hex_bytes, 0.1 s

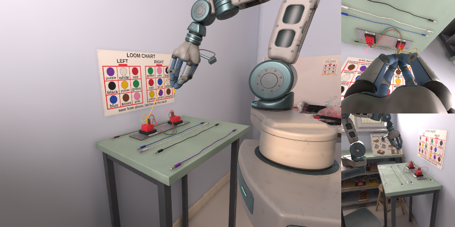R 22 40 737, -38 90 22, -89 -30 -33, 0, tips 0 -8 160, 11 0 160, 0 10 160, -11 0 160. Base. Camera 1120, -1 22 98, 100 4 0

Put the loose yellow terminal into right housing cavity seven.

7137288287CA86A716FFF800800800800800800800800800800800800800800800
